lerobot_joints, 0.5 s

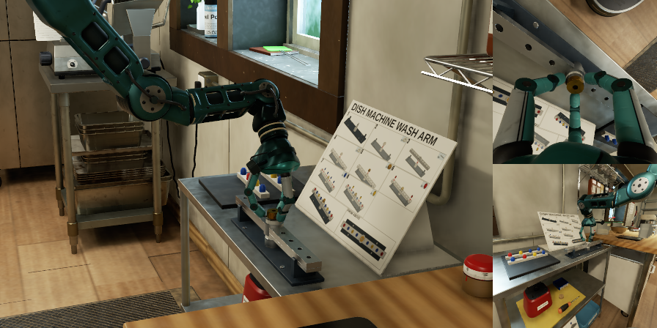R joints 2 32 59 -40 -93 -89, 544 -90 87, -1 0 -100, 8 100 0, 36, tips 0 -26 152, 23 13 152, -23 13 153. Torso joints 836. Base. Camera -250 -1240 621, 51 81 -29, 85 -53 1
{"j1.pos": 2.4, "j2.pos": 31.8, "j3.pos": 59.3, "j4.pos": -39.9, "j5.pos": -92.5, "j6.pos": -89.4, "grip.pos": 24, "thumb_x.pos": 0.0, "thumb_y.pos": -26.3, "thumb_z.pos": 152.3, "index_x.pos": 22.7, "index_y.pos": 13.1, "index_z.pos": 152.0, "middle_x.pos": -22.6, "middle_y.pos": 13.1, "middle_z.pos": 152.7, "t1.pos": 835.7, "forward.pos": 0.0, "left.pos": 0.0, "turn_left.pos": 0.0}

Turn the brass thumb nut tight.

{"j1.pos": 7.2, "j2.pos": 18.9, "j3.pos": 80.7, "j4.pos": -18.4, "j5.pos": -63.9, "j6.pos": -151.0, "grip.pos": 24, "thumb_x.pos": 0.0, "thumb_y.pos": -26.0, "thumb_z.pos": 152.2, "index_x.pos": 22.5, "index_y.pos": 13.7, "index_z.pos": 151.9, "middle_x.pos": -22.4, "middle_y.pos": 13.6, "middle_z.pos": 152.6, "t1.pos": 835.7, "forward.pos": 0.2, "left.pos": 0.0, "turn_left.pos": 0.0}
